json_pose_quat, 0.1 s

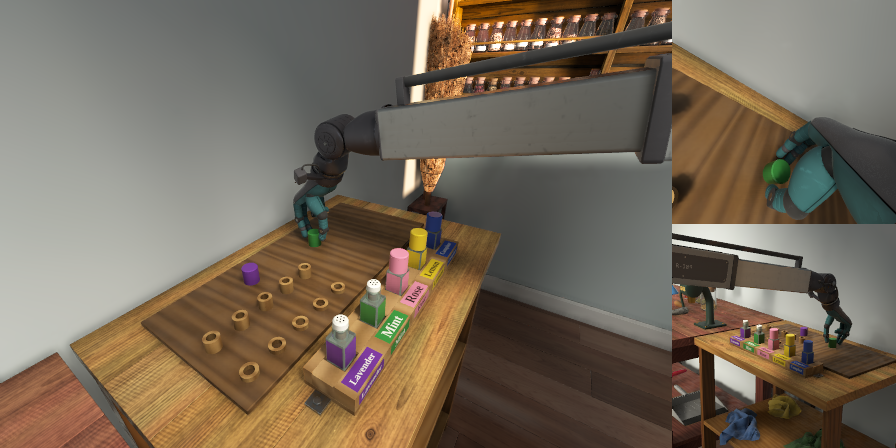R 861 -57 36, -18 6 -98, 94 -28 -20, 37, tips 15 20 122, 23 72 123, 6 71 123, -9 32 79, -18 32 70. Camera 498 428 367, 47 -75 -46, -85 -52 -2
{"arm": {"position": [0.861, -0.057, 0.036], "rotation": [0.081, -0.799, -0.593, 0.056], "gripper": 0.037, "thumb": [0.015, 0.020, 0.122], "index": [0.023, 0.072, 0.123], "middle": [0.006, 0.071, 0.123], "ring": [-0.009, 0.032, 0.079], "little": [-0.018, 0.032, 0.070]}}

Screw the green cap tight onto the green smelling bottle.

{"arm": {"position": [0.861, -0.057, 0.033], "gripper": 0.029, "thumb": [0.015, 0.024, 0.122], "index": [0.023, 0.068, 0.123], "middle": [0.006, 0.065, 0.123], "ring": [-0.009, 0.032, 0.078], "little": [-0.018, 0.032, 0.071]}}
